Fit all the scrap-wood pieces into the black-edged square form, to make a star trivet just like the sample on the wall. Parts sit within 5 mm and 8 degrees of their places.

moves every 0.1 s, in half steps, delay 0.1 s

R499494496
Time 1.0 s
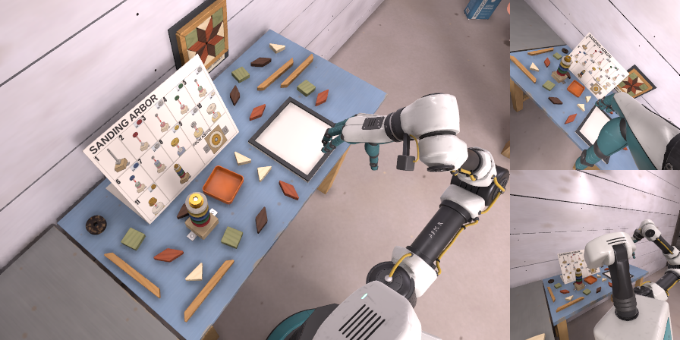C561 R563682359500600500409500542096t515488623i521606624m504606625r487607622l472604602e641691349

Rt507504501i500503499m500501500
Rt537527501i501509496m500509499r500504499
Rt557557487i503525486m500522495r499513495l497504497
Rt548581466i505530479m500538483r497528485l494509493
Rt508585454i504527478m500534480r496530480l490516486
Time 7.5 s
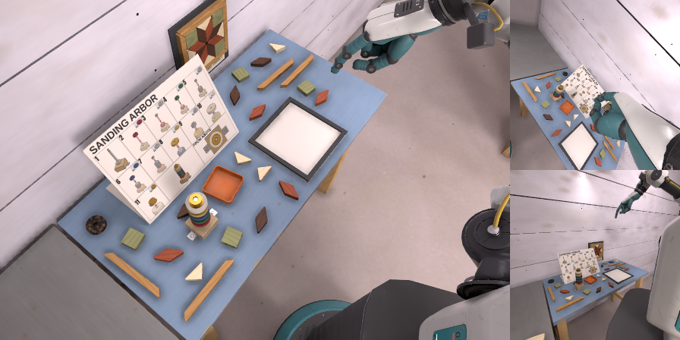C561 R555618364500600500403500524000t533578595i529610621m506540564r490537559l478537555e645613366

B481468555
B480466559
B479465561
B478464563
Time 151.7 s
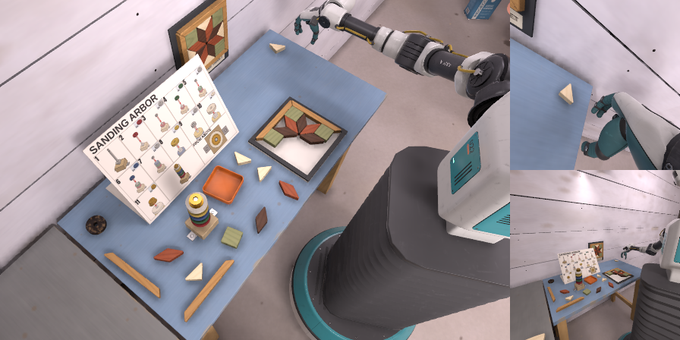C561 R552747529500600501430500571056t515511625i523583626m506582625r490540566l479539559e619689452

B490473547
B492479536
R500492494500500500500 B494485525
B497493513
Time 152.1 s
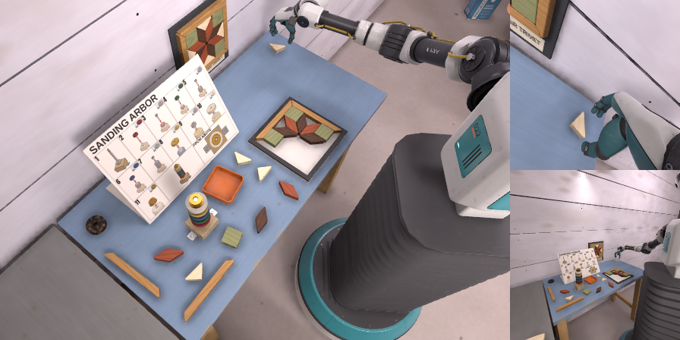C561 R533747528500600501421500562056t515511625i523583626m506582625r490540566l479539559e612689459

hold
hold
hold
hold
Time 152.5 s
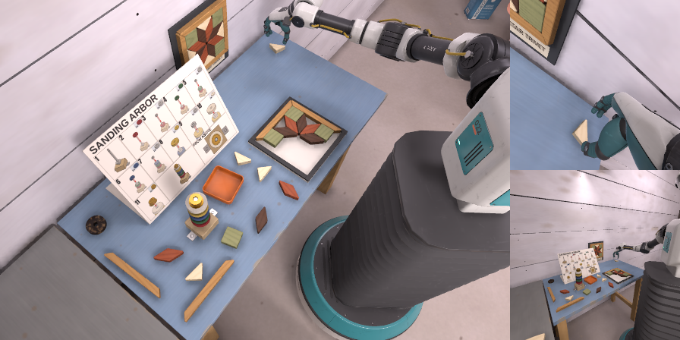C561 R531746527500600501420500561056t515511625i523583626m506582625r490540566l479539559e611689459

hold
hold
hold
hold
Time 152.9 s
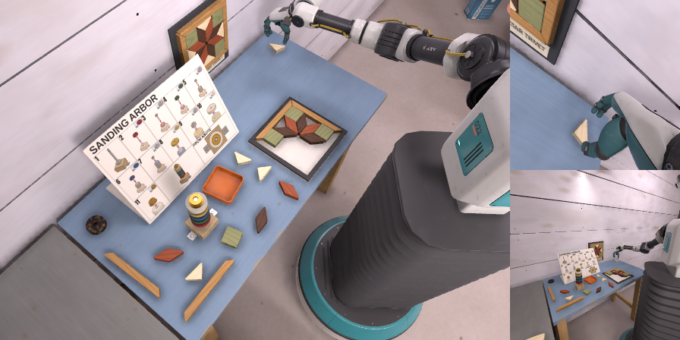C561 R531747527500600500420500561056t515511625i523583626m506582625r490540566l479539559e610689459

R501510497
R500526500
R500536500500498500500
R499534498t500504500i500495500m500496500
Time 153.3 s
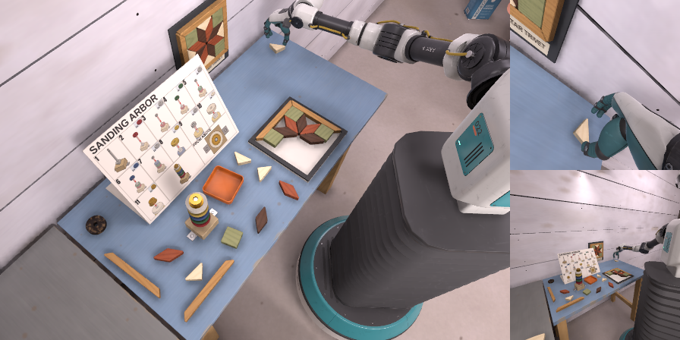C561 R531750528500600500420500561056t515511625i523583626m506582625r490540566l479539559e607690457

R501530497
R501526496t500505500i500495500m500495500
R503518497t500504500i500495500m500495500
R503510497t500504500i500495500m500495500
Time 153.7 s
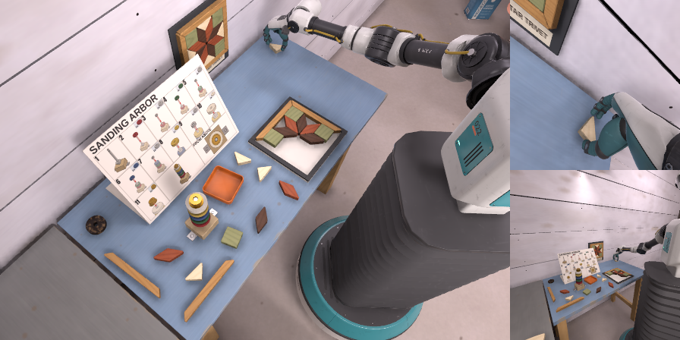C561 R530757528500600500420500560046t515516625i523577626m506577625r490540566l479539559e602690455

R503502497t500500499i500499500m499500500
R503498495t500503500i500498500m500499500r500500499l500500499
Rr500500498
Rt500503500l500500498
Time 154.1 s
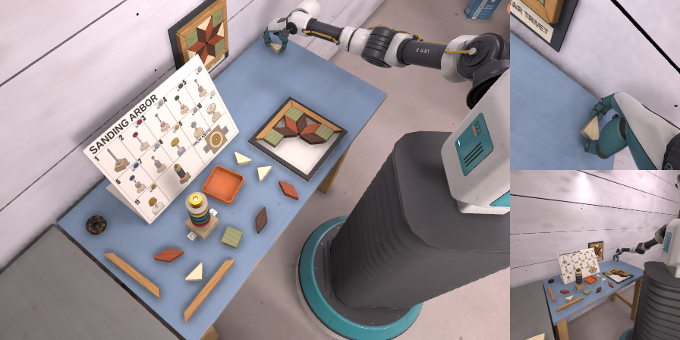C561 R530759528500600500420500560041t515518625i523574626m506574625r490540565l478539559e600690454

Rt500504500i500498500m500498500r500501498
Rt500504499
Ri500497499m500497499
Rr500500499
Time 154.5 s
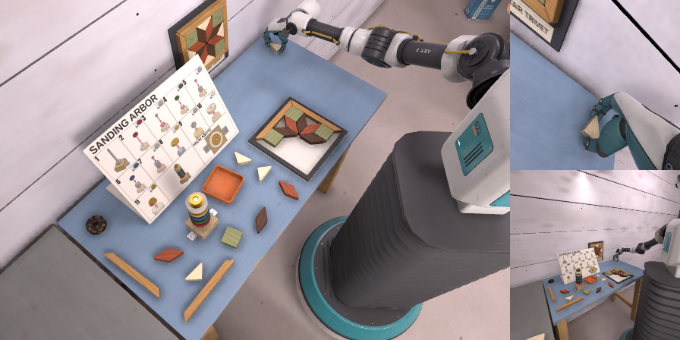C561 R530759528500600500420500560038t515520624i524573626m506574625r490541563l478539557e600690454

Rm500497500
Rl501500499
hold
hold
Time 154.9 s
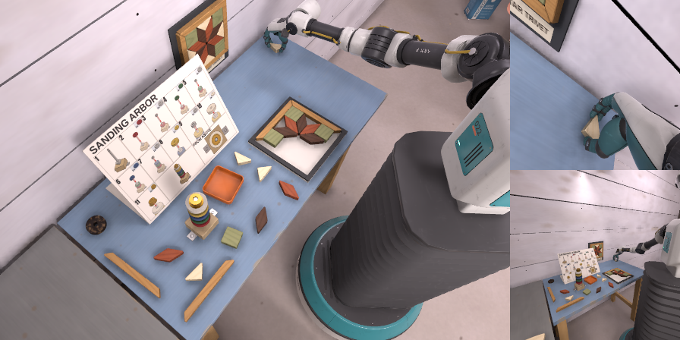C561 R530759528500600500420500560037t515520624i524571625m506572626r490541562l479539556e600690454

hold
R505492496
hold
hold
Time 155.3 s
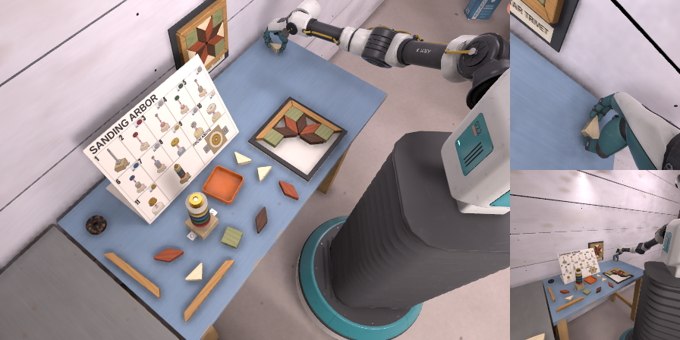C561 R531758528500600501420500560037t515520624i524571625m506572626r490541562l479539556e601690454

hold
R503486495
R503478495
R503466495
R502458493
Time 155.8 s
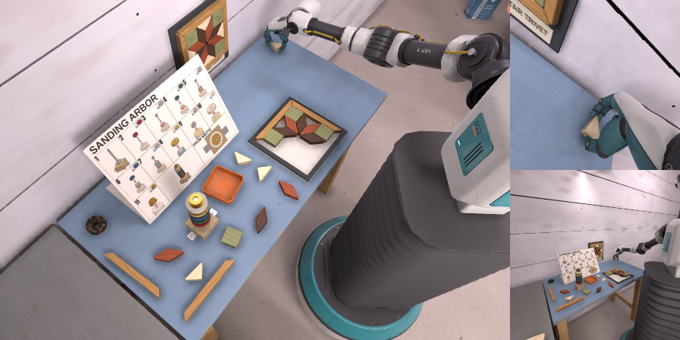C561 R531756528500600501420500560037t515520624i524571625m506572626r490541562l479539556e604690455

R504454486500496500500
R503454478500494500500
R505460463500488500500
R503466451500484500500
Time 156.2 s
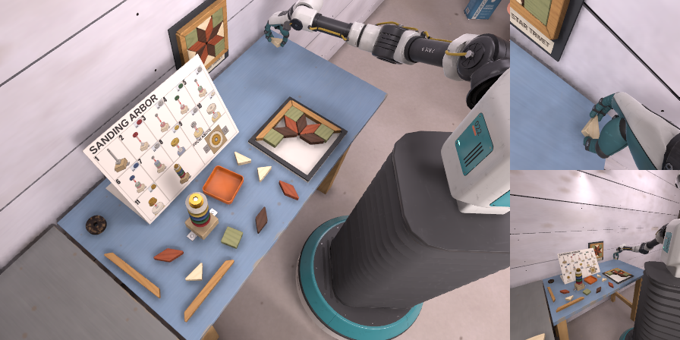C561 R531748526500600501418500558037t515520624i524571625m506572626r490541562l479539556e613690459

R504476434498478501500
R504486421498474501500
R505494406498470501500
R504496396500466500500
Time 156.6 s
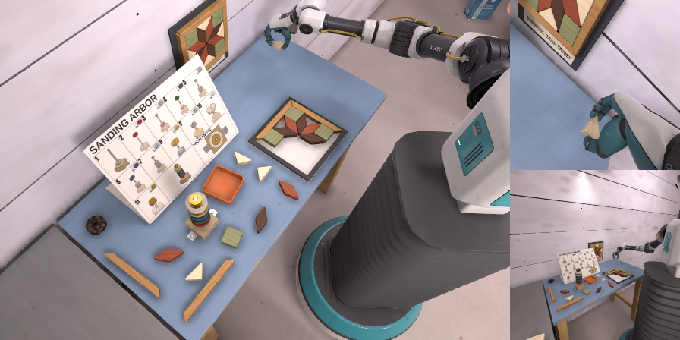C561 R531745512500600501410500544036t515520624i524571625m506572626r490541562l479539556e625688463

R503496386500462500500
R504498383498460501500
R504498383497460499500
R504498383497460499500
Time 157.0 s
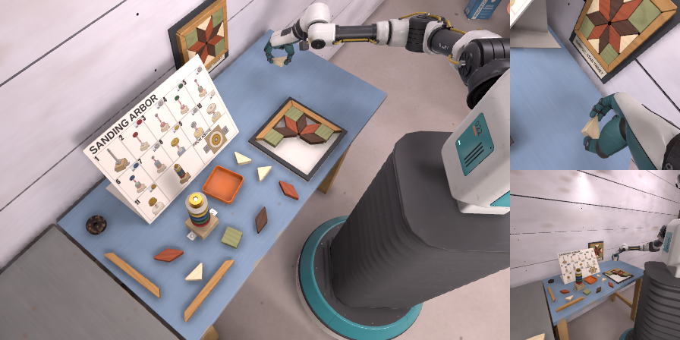C561 R532745490500600501402500520036t515520624i524571625m506572626r490541562l479539556e634685465

R502496384500462500500
R502498384498462501500
R502498382498460501500
R502498384500460500500
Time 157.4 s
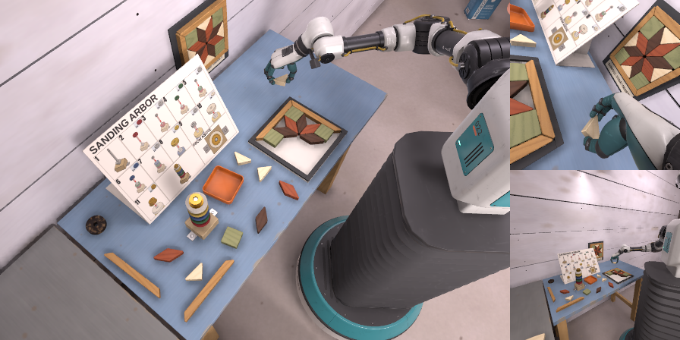C561 R532745467500600501400500493036t515520624i524571625m506572626r490541562l479539556e636689463

R502498384500460500500
R502502388500462500500
R502506401497466499500
R501512418497472499500
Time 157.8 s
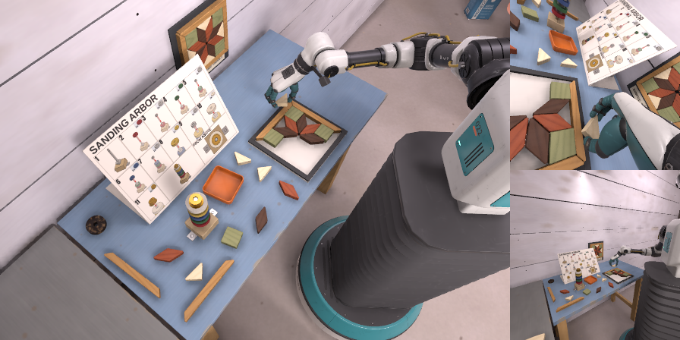C561 R533746444500600501406500467036t515520624i524571625m506572626r490541562l479539556e634701453

R501514445500482500500
R502516466500490500500
R501510485
hold
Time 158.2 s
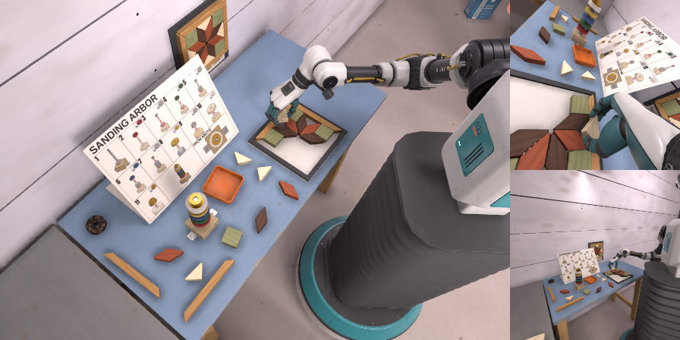C561 R533749434500600500410500456036t515520624i524571625m506572626r490541562l479539556e633708445

R499498498
R499498498
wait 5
R498500501
hold
